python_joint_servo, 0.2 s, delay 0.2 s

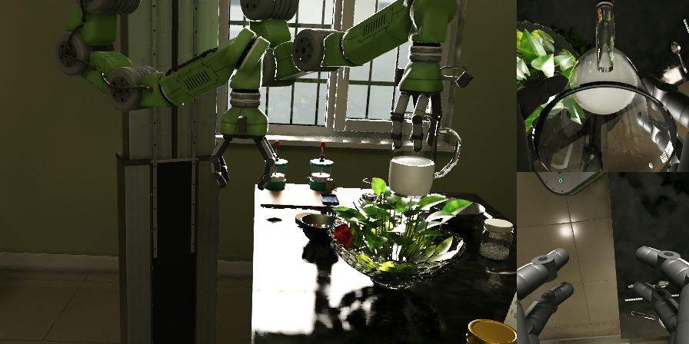R joints -32 -29 84 59 117 151 89, 398 1 1061, 0 1 -100, 50 87 0, 60, tips 18 -38 147, 18 38 147, -18 38 147, -18 -38 147. L joints 11 10 85 21 115 154 -136, 561 291 1161, 0 0 -100, 50 -87 0, 65, tips 20 42 146, 18 -39 146, -18 -40 146, -18 43 146. Torso joints 847. Base. Camera 1396 -447 1354, -87 42 -24, 43 90 4
right.servo_j([-0.566, -0.503, 1.469, 1.033, 2.042, 2.644, 1.558])
right.gripper.move(0.060)
right.move_thumb(0.018, -0.038, 0.147)
right.move_index(0.018, 0.038, 0.147)
right.move_middle(-0.018, 0.038, 0.147)
right.move_ring(-0.018, -0.038, 0.147)
left.servo_j([0.197, 0.172, 1.479, 0.362, 2.008, 2.683, -2.380])
left.gripper.move(0.065)
left.move_thumb(0.020, 0.042, 0.146)
left.move_index(0.018, -0.039, 0.146)
left.move_middle(-0.018, -0.040, 0.146)
left.move_ring(-0.018, 0.043, 0.146)
torso.move(0.847)
base.move(0.000, 0.000, 0.000)

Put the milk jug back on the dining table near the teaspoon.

right.servo_j([-0.561, -0.497, 1.465, 1.029, 2.045, 2.641, 1.556])
left.servo_j([0.194, 0.183, 1.473, 0.358, 2.007, 2.684, -2.378])
left.gripper.move(0.050)
left.move_thumb(0.019, 0.010, 0.138)
left.move_index(0.019, 0.008, 0.130)
left.move_middle(-0.017, 0.007, 0.129)
left.move_ring(-0.017, -0.006, 0.129)
base.move(0.000, 0.000, 0.001)
